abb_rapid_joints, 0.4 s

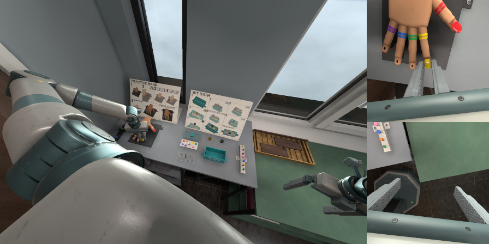R joints 61 64 -74 130 -107 90 -116, 445 -321 244, 1 0 -100, 0 -100 0, 128. L joints 17 86 -67 115 59 -49 78, 306 527 63, 0 0 -100, 62 -79 0, 18. Torso joints 898. Base. Head 35 52. Camera 115 44 816, 50 35 -79, 58 -82 0
T_ROB_R: MoveAbsJ [60.7,63.7,-74.1,129.5,-107.1,89.6,-115.9], vmax, fine, tool0;
T_ROB_R: g_MoveTo 128.0;
T_ROB_L: MoveAbsJ [17.0,85.5,-66.6,115.3,58.9,-49.1,78.5], vmax, fine, tool0;
T_ROB_L: g_MoveTo 17.6;
Set_torso [897.9];
Set_base [0.0,0.0,0.0];
Set_head [35.2,52.1];

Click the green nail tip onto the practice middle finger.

T_ROB_R: MoveAbsJ [60.7,63.7,-74.2,129.6,-107.1,89.6,-115.9], vmax, fine, tool0;
T_ROB_L: MoveAbsJ [17.3,91.2,-65.8,114.7,66.3,-46.5,76.6], vmax, fine, tool0;
T_ROB_L: g_MoveTo 23.6;
